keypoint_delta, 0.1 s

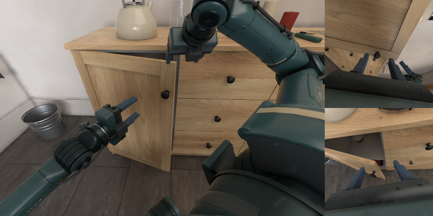R 63 148 443, -10 70 71, 99 0 13, 80. L -94 286 366, 53 1 85, 0 -100 1, 56. Camera 963, 0 61 79, 100 0 0

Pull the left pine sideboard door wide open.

R528467508488497493486496507 L539499505500500500500500500
